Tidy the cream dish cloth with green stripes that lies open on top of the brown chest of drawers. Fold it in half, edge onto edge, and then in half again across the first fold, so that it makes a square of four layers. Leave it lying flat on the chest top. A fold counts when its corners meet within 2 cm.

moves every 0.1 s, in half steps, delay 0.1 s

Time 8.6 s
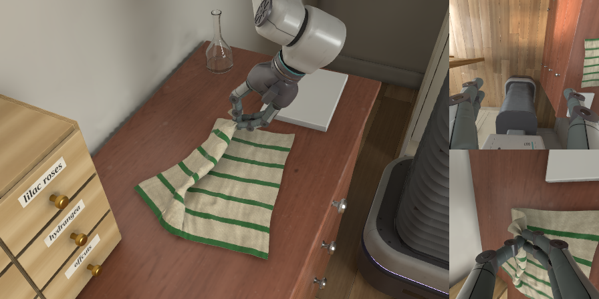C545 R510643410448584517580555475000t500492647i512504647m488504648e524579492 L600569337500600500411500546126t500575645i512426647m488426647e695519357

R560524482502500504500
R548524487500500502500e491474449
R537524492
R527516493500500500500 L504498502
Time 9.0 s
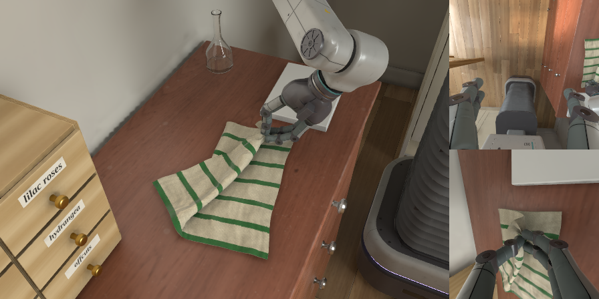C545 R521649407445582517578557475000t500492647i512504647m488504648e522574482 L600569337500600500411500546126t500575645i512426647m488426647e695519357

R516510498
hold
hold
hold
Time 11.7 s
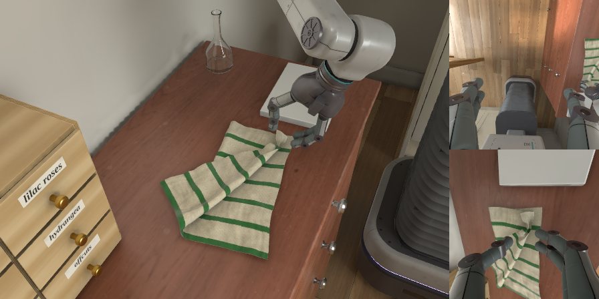C545 R525641403462592512587540472036t500473645i512526646m488526647e523574486 L600569337500600500411500546126t500575645i512426647m488426647e695519357

R460472476490518481500
R454496481491526489500
R449504485493530493500
R449506487493532493500
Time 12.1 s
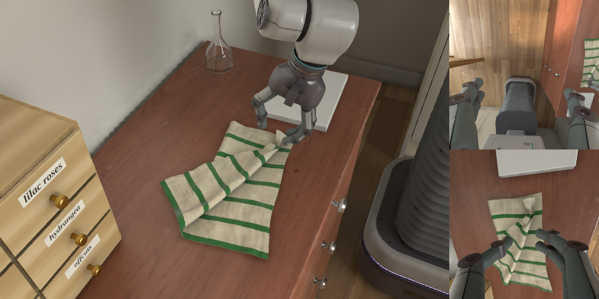C545 R515638398477597510585525454036t500473645i512526646m488526647e523573485 L600570337500600500411500546126t500575645i512426647m488426647e695519357

R449508487491532493500
R447508486491532493500
R449508487493532493500
R449508485493532493500
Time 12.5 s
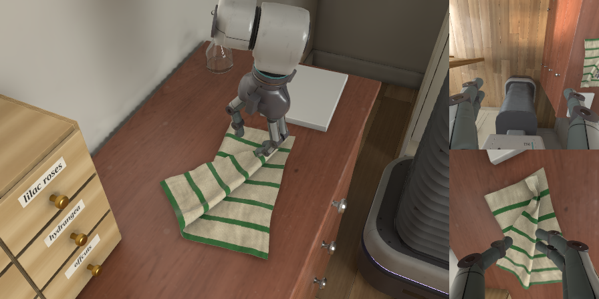C545 R505640395484598509574518436036t500473645i512526646m488526647e522572482 L600569337500600500411500546126t500575645i512426647m488426647e695519357

R447508484491532493500
R449506485491530493500
R449508487491530493500
R449508487493532493500
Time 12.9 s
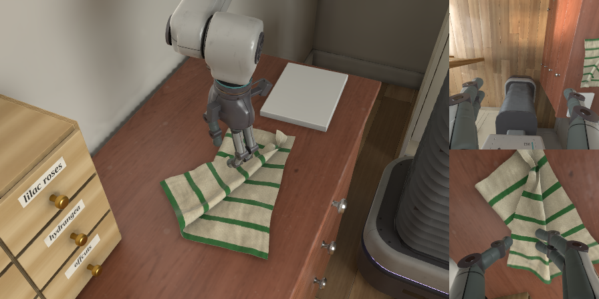C545 R492643391493600505555508417036t500473645i512526646m488526647e522572478 L600570337500600500411500546126t500575645i512426647m488426647e695519357

R451508489493530493500
R453506487492528495500
R465504490494524495500
R477500494494516497500
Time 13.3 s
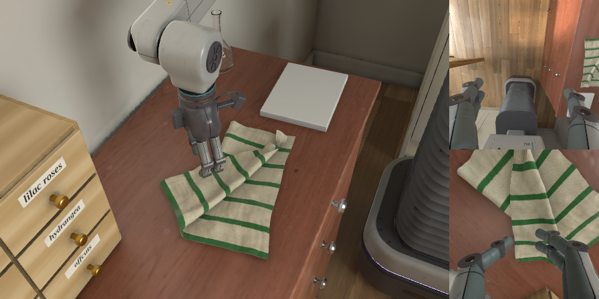C545 R482645388499600502538502408036t500473645i512526646m488526647e521572472 L600570337500600500411500546126t500575645i512426647m488426647e695519357

R488498499496508500500
R498496500
hold
hold
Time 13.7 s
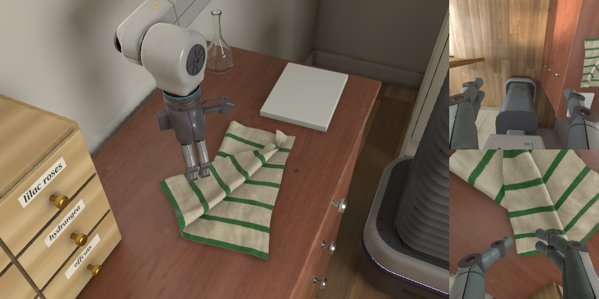C545 R480646387500600500533500406036t500473645i512526646m488526647e521572471 L600570337500600500411500546126t500575645i512426647m488426647e695519357

hold
hold
R504496502
hold
R504496502
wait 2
R494506497e500494480
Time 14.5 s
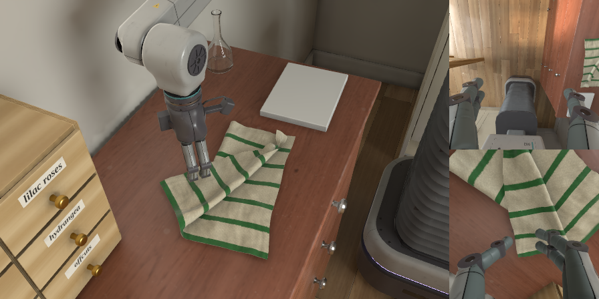C545 R480646387500600500533500406036t500473645i512526646m488526647e521572471 L600570337500600500411500546126t500575645i512426647m488426647e695519357

R485516494500496500500e501492470
R479522494500494500500e500498464
R477526494500494500500e500500460
R480524496500496500500e500502462
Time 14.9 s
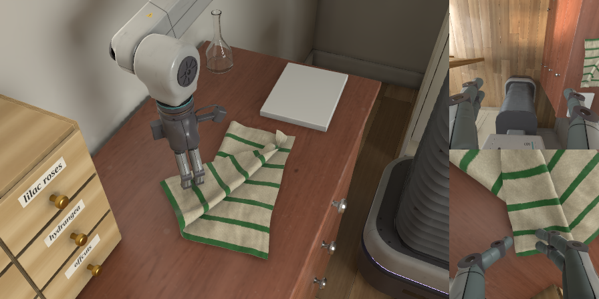C545 R475651386500600500537500407036t500473645i512526646m488526647e521571466 L600570337500600500411500546126t500575645i512426647m488426647e695519357

R484514496500496500500e501506470
R492506499e500506478
hold
hold
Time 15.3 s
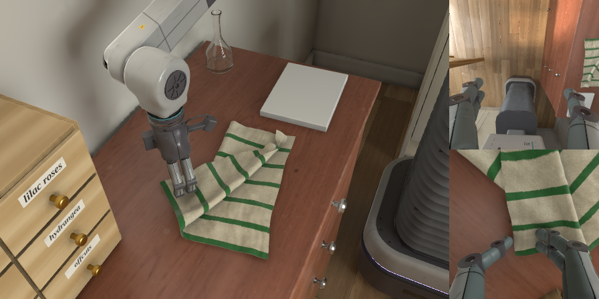C545 R472654385500600500538500408036t500473645i512526646m488526647e521571463 L600569337500600500411500546126t500575645i512426647m488426647e695519357

hold
R504496500
R504498500
R504502500
R504502502
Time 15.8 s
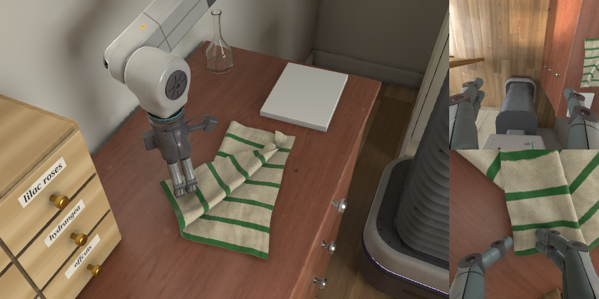C545 R472654385500600500538500408036t500473645i512526646m488526647e521571462 L600570337500600500411500546126t500575645i512426647m488426647e695519357

R502502502
R502502502
Rt500502500i500498500m500498500
R504502500i500499500m500499500
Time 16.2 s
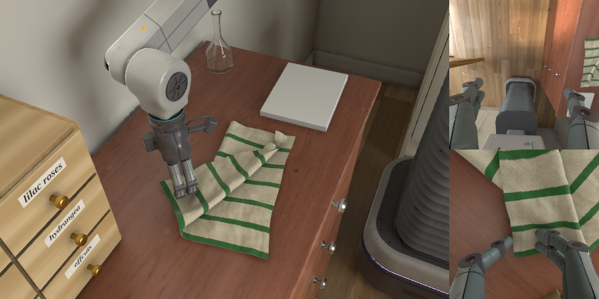C545 R472655385500600500538500408035t500473645i512526646m488525646e521571462 L601569337500600500411500546126t500575645i512426647m488426647e695519357

R504502498t500506499i500496500m500496500
R504502496t500504500
R504502496t500504501i500496501m500497501
R504502496t500504501i500497501m500497501
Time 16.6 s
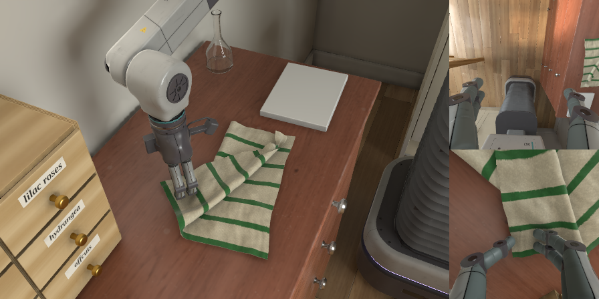C545 R473655384500600500538500408026t500477646i512521646m488521646e521571461 L600570337500600500411500546126t500575645i512426647m488426647e695519357

R504502496t500504500i500496501m500497501
R507504495t500506499i500495500m500496500
R507504495t500506499i500495500m500496500
R504502496t500505500i500496500m500496500
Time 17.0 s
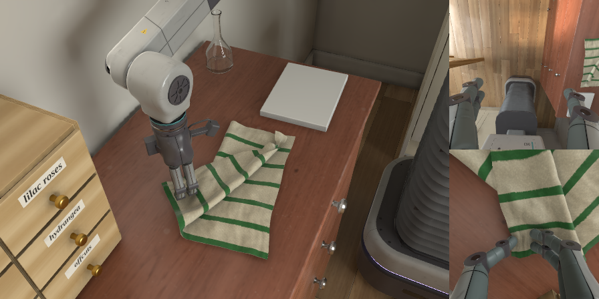C545 R474655382500600500538500408017t500482645i512515646m488516646e522571460 L600570337500600500411500546126t500575645i512426647m488426647e695519357

R504502496t500504501i500496501m500497501
R504502496t500504501i500496501m500497501
R506502497t500505500i500496501m500496501
R507504495t500507499i500495500m500495500
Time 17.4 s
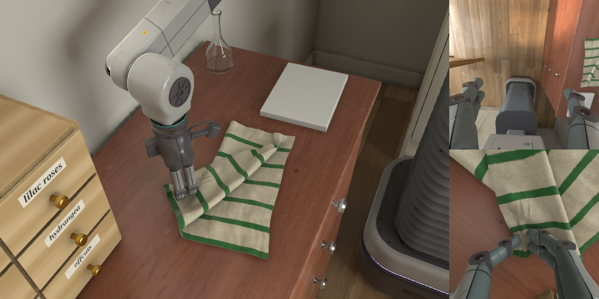C545 R474654381500600500538500408009t500485646i512511647m488511647e522571459 L600569337500600500411500546126t500575645i512426647m488426647e695519357

R507504495t500507499i500494500m500495500
R504502498i500495500m500495500
Rt500505500i500495500m500496500
Rt500505500i500495500m500495500
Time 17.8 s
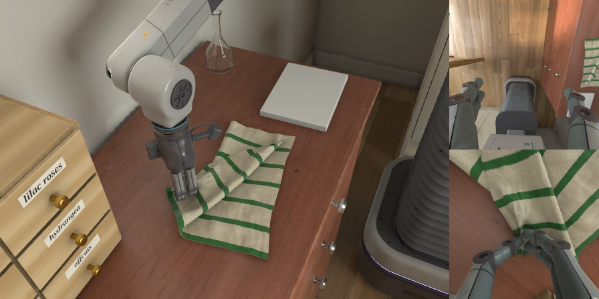C545 R474654380500600500538500408000t500490646i512505647m488506647e522571458 L600570337500600500411500546126t500575645i512426647m488426647e695519357

Rt500501500i500495500m500495500
Rt500500499m500495500
Rt500506498i500495498m500497499
R504502504t500510496i500494497m500496497
R506488503503496506500t500513495i500492496m500495497
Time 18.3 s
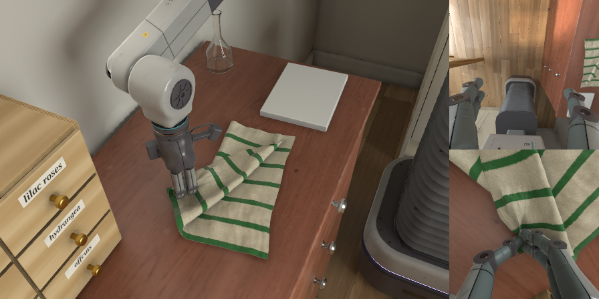C545 R474654380500600500538500408000t500491646i512503647m488502647e522571458 L600570337500600500411500546126t500575645i512426647m488426647e695519357

R510472499505488513500
R517460490506482519500
R524458486508478521500
R528462481510474519500
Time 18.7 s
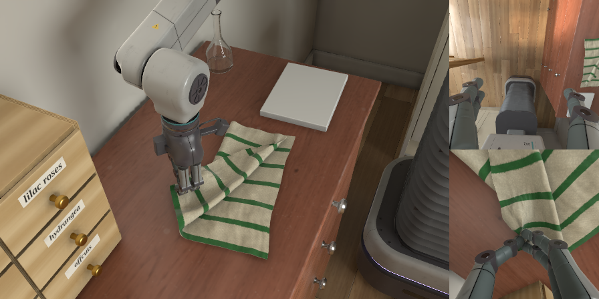C545 R477648378488599504549509413000t500492646i512504647m488503646e523565459 L600569337500600500411500546126t500575645i512426647m488426647e695519357

R530472479512472517500
R533480475514470518500
R533484475514470518500
R535486477515472514500
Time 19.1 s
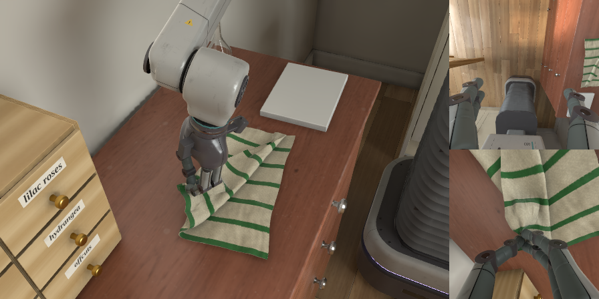C545 R483644373473596509564525427000t500492646i512504647m488503646e525559455 L600570337500600500411500546126t500575645i512426647m488426647e695519357

R535488475515472512500e510492465
R535492473515470510500
R535494473515470510500
R535494474515470510500
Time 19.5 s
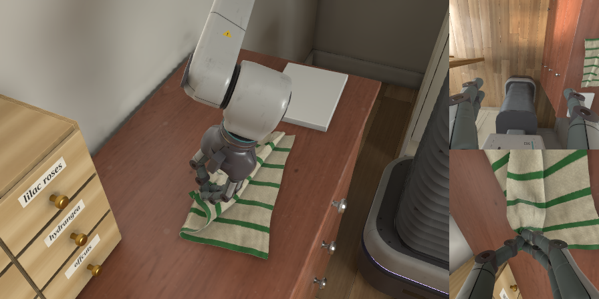C545 R490643367463592513576537447000t500492646i512504647m488503646e527557448 L600569337500600500411500546126t500575645i512426647m488426647e695520357

R539498472517470512500
R548508467515474510500
R553518459515476508500
R548524461512482505500
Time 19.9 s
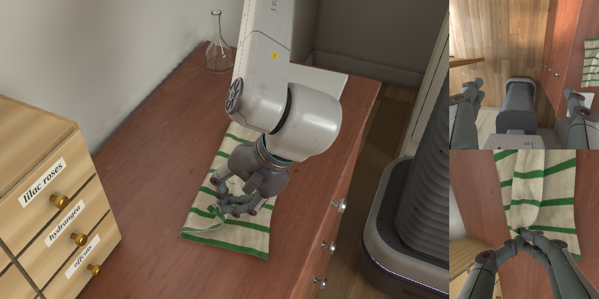C545 R500646358453587515582549471000t500492646i512504647m488503646e532554437 L600569337500600500411500546126t500575645i512426647m488426647e695520357

R540524468506490503500
R531524477502496500500e510524465 Le492504497
R524522484e503528476
R515512492e499524486
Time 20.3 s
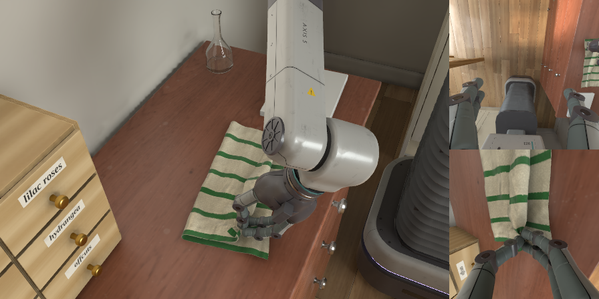C545 R505651354453587515583550474000t500492646i512504647m488503646e534557430 L600569337500600500411500546126t500575645i512426647m488426647e695519357

Re501512492
hold
hold
hold
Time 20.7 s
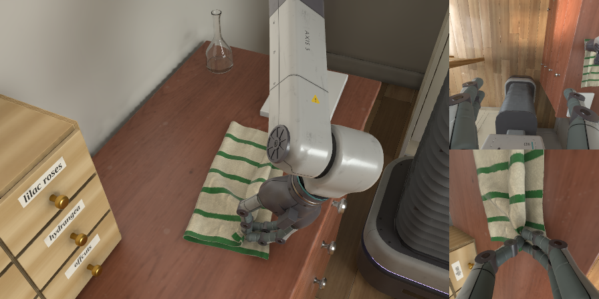C545 R506651353452587515583550474000t500492646i512504647m488503646e534558429 L600570337500600500411500546126t500575645i512426647m488426647e695519357

hold
hold
R496492504i500492496
R491488505t500505497i500498498m500501499
Rt500493499i500510499m500512500
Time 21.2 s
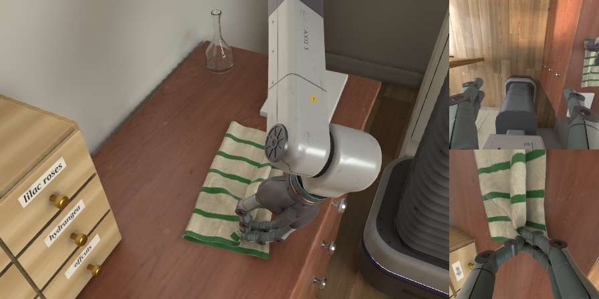C545 R505651354453587515583550474000t500492646i512504647m488503646e533558430 L600570337500600500411500546126t500575645i512426647m488426647e695519357

R500494502t500485499i500518499m500519500
Rt500483500i500519500m500518501
Rt500489500i500513500
Ri500506500
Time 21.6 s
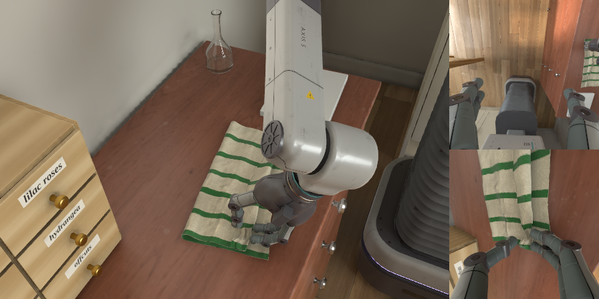C545 R504650354453587515583550474027t500477645i512522646m488521647e533558430 L600570337500600500411500546126t500575645i512426647m488426647e695519357

hold
R506494501
R514486497497500494500
R525476495495498485500t500497500i500503500m500503500
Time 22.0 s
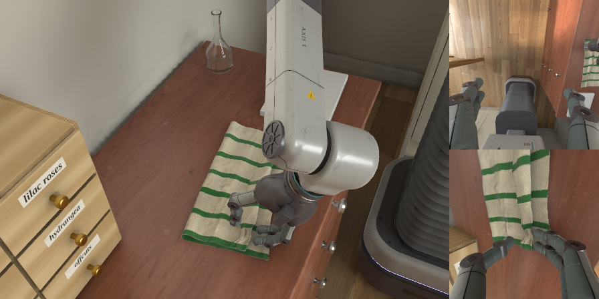C545 R506649353454588514584548473030t500476645i512523646m488523647e533558431 L600570337500600500411500546126t500575645i512426647m488426647e695519357

R523468494494494479500
R517464496496488477500m500503500
R508470499500478482500i500501500
R500480502503470488500
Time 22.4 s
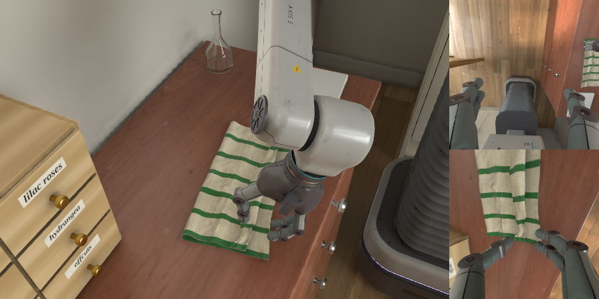C545 R509643352467594508593534484036t500473645i512526646m488526647e531557436 L600569337500600500411500546126t500575645i512426647m488426647e695519357

R496484504503466492500
R492482503503464492500
R490482503505466492500e489514511
R487484505505466492500
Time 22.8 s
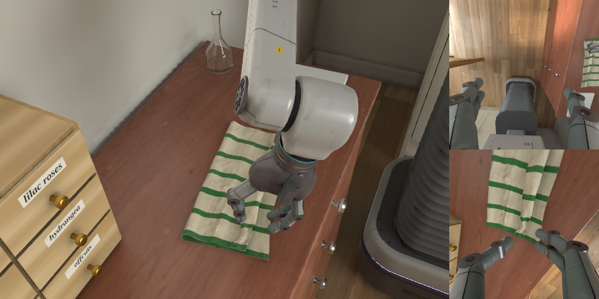C545 R507640352471596503596529507036t500473645i512526646m488526647e529558441 L600570337500600500411500546126t500575645i512426647m488426647e695519357

R487490507505466492500
R487490505503466492500
R487494505503466492500
R485496505505466492500
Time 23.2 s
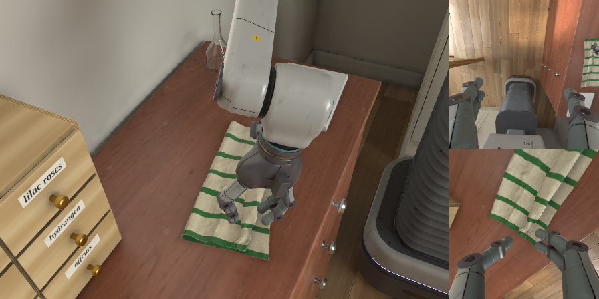C545 R503639353478597499591521535036t500473645i512526646m488526647e527559445 L600569337500600500411500546126t500575645i512426647m488426647e695519357

R485500505505466492500
R485502506505466492500
R483504506505464492500
R483504506503464492500
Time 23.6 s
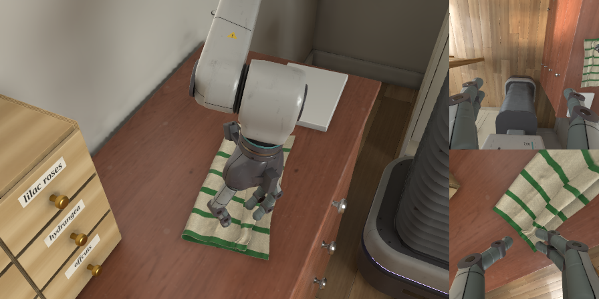C545 R500641354483599498581515556036t500473645i512526646m488526647e526562447 L600570337500600500411500546126t500575645i512426647m488426647e695519357

R485502505503466492500
R485504506505466492500
R485504506505466492500e497524490
R483504506503466492500
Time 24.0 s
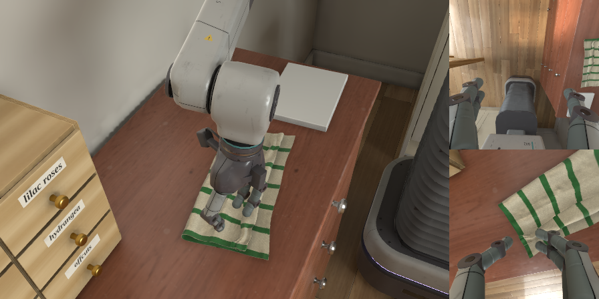C545 R496642355491600497563508578036t500473645i512526646m488526647e525565447 L600569337500600500411500546126t500575645i512426647m488426647e695519357

R485504506503466492500
R485504505505464492500e506504479
R485502505505466494500
R487502505503468494500
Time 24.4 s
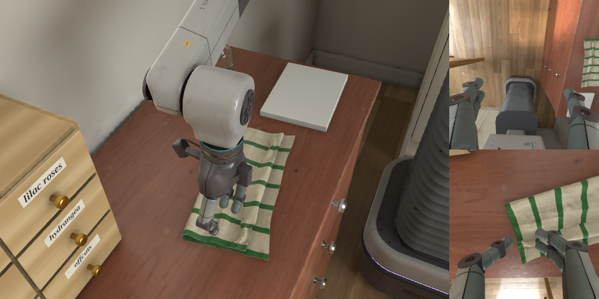C545 R492644356496600498544503590036t500473645i512526646m488526647e525567445 L600570337500600500411500546126t500575645i512426647m488426647e695520357

R489502505503474494500
R492500503502482496500
hold
R502496502500498500500
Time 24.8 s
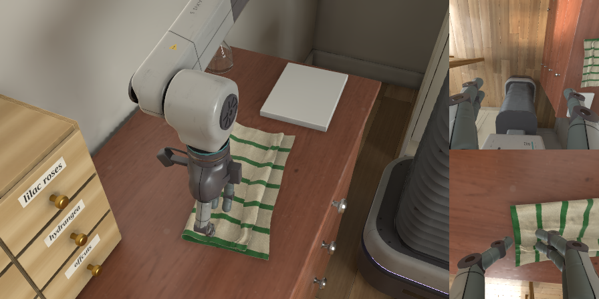C545 R490645356500600500531500595036t500473645i512526646m488526647e525568443 L600569337500600500411500546126t500575645i512426647m488426647e695519357

hold
hold
R510496519504500498500m500499500
R516494538510500497500t500503499i500497499m500496499
R522492559515500495500t500501500i500498500m500497500
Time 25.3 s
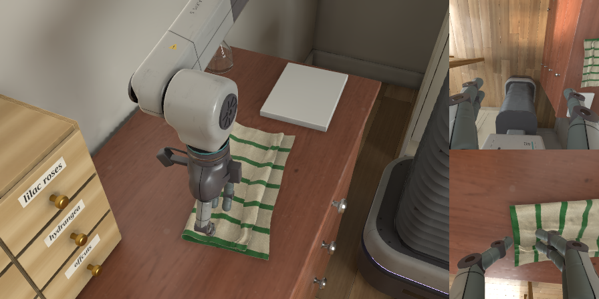C545 R491645359501600502530498595036t500473645i512526646m488526647e525567445 L600570337500600500411500546126t500575645i512426647m488426647e695519357

R527492573517500496500t500501500i500499500
R531492586521500494500t500504499i500497499m500497499
R533494588523500492500t500499501i500500501m500499500e492504537
R531494586521500492500t500502500i500498500m500497499
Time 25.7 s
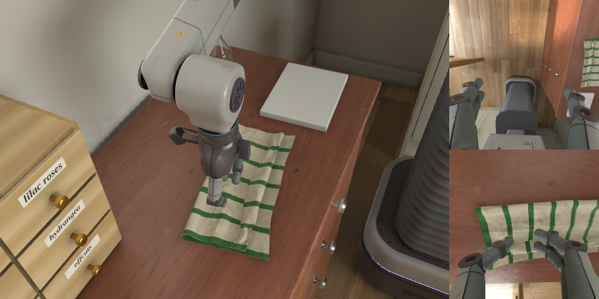C545 R498644378505598517530482594029t500476645i512523646m488522646e523565456 L600569337500600500411500546126t500575645i512426647m488426647e695520357

R528496579519500494500t500500501i500500501m500501501
R526500563517500496500t500502500i500498500m500499500
R522510542513500495500t500500501i500499500m500502500
R516524522i500499500m500501500
